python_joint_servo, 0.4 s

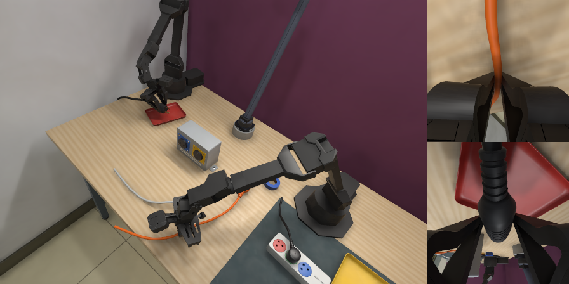R joints 20 -11 141 36 55 -115, 247 -297 62, -16 45 -88, -92 -38 -3, 40. L joints 29 35 79 -1 57 9, 522 214 15, 15 -6 -99, 35 94 -1, 5. Camera 729 463 778, -53 -46 -72, -74 67 12
right.servo_j([0.353, -0.186, 2.457, 0.626, 0.960, -2.006])
right.gripper.move(0.040)
left.servo_j([0.513, 0.615, 1.376, -0.021, 0.992, 0.166])
left.gripper.move(0.005)

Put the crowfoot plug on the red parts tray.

right.servo_j([0.374, -0.135, 2.507, 0.669, 0.874, -2.073])
right.gripper.move(0.030)
left.gripper.move(0.000)
